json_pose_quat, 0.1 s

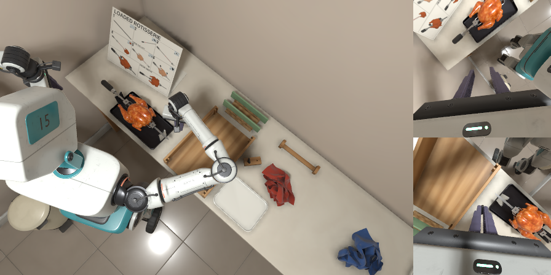R 407 -253 175, 0 0 -100, -13 99 0, 7. L 311 206 348, 9 0 -100, -76 -64 -7, 46. Base. Camera 14 -418 1286, 33 3 -94, 32 -94 9
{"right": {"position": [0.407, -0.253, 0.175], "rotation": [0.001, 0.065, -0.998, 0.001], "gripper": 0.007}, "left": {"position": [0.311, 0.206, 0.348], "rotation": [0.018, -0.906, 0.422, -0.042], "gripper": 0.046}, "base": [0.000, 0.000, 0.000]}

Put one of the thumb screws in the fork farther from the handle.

{"right": {"position": [0.404, -0.198, 0.175], "rotation": [0.001, 0.238, -0.971, 0.001], "gripper": 0.000}, "left": {"rotation": [0.017, -0.906, 0.422, -0.042]}}
